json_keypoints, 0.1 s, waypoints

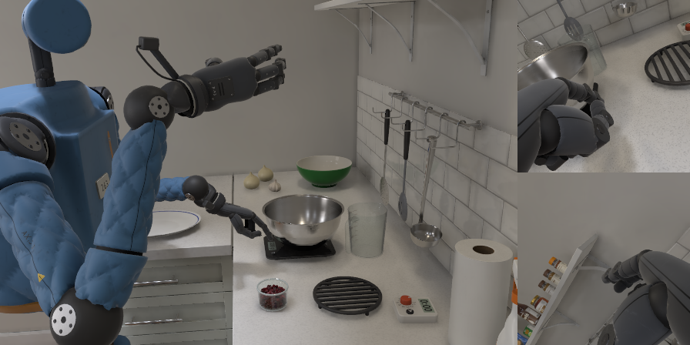R 430 -177 647, 22 96 16, 97 -23 6, 96, tips 17 -13 122, 29 106 124, 6 107 125, -18 107 121. L 419 222 108, 18 -18 -97, -94 -33 -11, 0, tips 35 -77 94, 30 -110 121, 6 -40 64, -13 -38 60. Camera 418 -1027 702, 3 96 -29, 100 -5 -5
{"right": {"points": [403.1, -292.7, 627.1, 373.5, -163.8, 643.3, 486.1, -190.9, 649.9], "thumb": [16.8, -12.7, 121.9], "index": [29.1, 105.9, 123.5], "middle": [5.6, 107.0, 124.6], "ring": [-18.0, 106.8, 121.1]}, "left": {"points": [397.5, 243.1, 224.3, 409.9, 218.3, 107.1, 428.7, 224.9, 109.4], "thumb": [35.1, -77.4, 94.4], "index": [29.6, -110.4, 120.7], "middle": [5.6, -40.3, 64.4], "ring": [-13.0, -37.5, 59.6]}}

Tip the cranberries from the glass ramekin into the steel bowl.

{"right": {"points": [402.8, -292.6, 626.6, 373.1, -163.6, 642.7, 485.7, -190.7, 649.5]}, "left": {"points": [401.1, 222.6, 225.6, 412.0, 189.2, 110.4, 430.9, 195.8, 112.1], "thumb": [35.5, -77.1, 95.7], "index": [29.5, -109.5, 121.0], "middle": [5.6, -40.2, 64.3], "ring": [-12.8, -37.4, 59.8]}}
